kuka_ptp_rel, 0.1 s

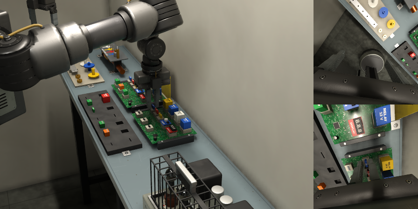R joints 99 23 -120 85 -64 11 -87, 581 -231 904, 0 0 -100, 86 -52 0, 16. L joints 122 28 -123 92 -72 28 151, 564 267 1086, 0 0 -100, 0 -100 0, 110. Torso joints 756. Base. Camera -451 -1056 1619, 69 54 -48, 61 -79 -2

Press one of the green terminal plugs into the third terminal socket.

R: PTP_REL {A1 0.69, A2 0.17, A3 0.28, A4 0.61, A5 -0.53, A6 0.28, A7 0.31}
L: PTP_REL {A1 0.06, A2 0.09, A3 0.04, A4 0.17, A5 -0.01, A6 -0.05, A7 0.08}
